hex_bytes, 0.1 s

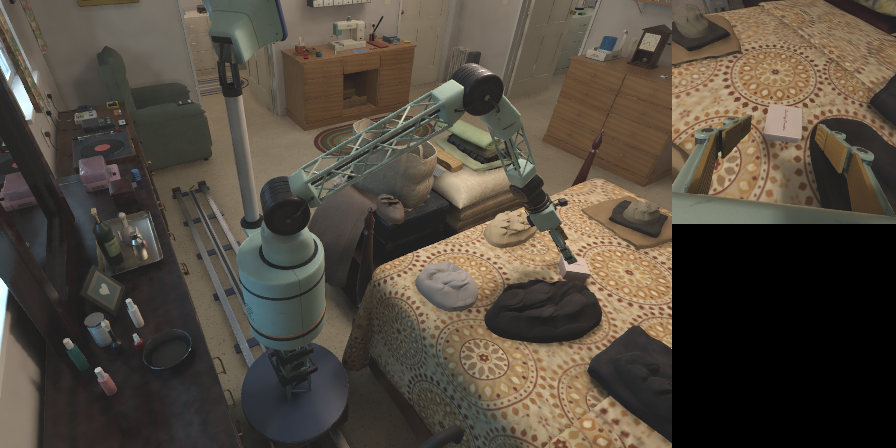R 903 1007 1155, 64 75 -13, -21 0 -98, 124. Base. Camera 1135, 0 61 79, 100 0 0

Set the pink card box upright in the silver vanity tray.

7FC80387C7F780280A4F8800800800
